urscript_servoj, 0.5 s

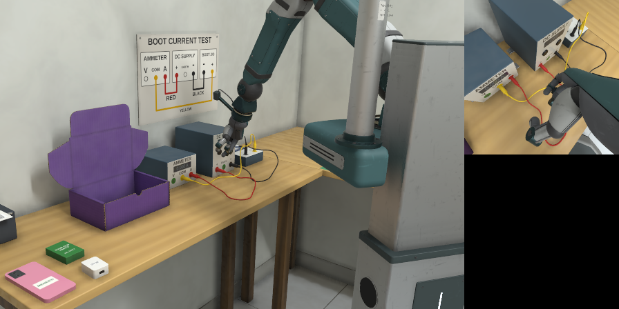R joints -27 45 107 8 73, 534 280 124, -16 57 -81, 72 -49 -49, 34, tips 15 13 109, 16 81 111, 6 44 74. Torso joints 739. Base. Camera -821 677 544, 91 -29 -28, -30 -95 3
servoj([-0.4670, 0.7791, 1.8739, 0.1367, 1.2806])
rq_move(164)
set_thumb([0.015, 0.013, 0.109])
set_index([0.016, 0.081, 0.111])
set_middle([0.006, 0.044, 0.074])
set_torso([0.739])
set_base([0.000, 0.000, 0.0000])

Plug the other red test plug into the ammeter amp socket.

servoj([-0.4872, 0.6715, 1.9434, 0.1483, 1.1596])
rq_move(163)
set_thumb([0.015, 0.012, 0.110])
set_index([0.016, 0.080, 0.111])
set_base([0.000, 0.000, -0.0003])
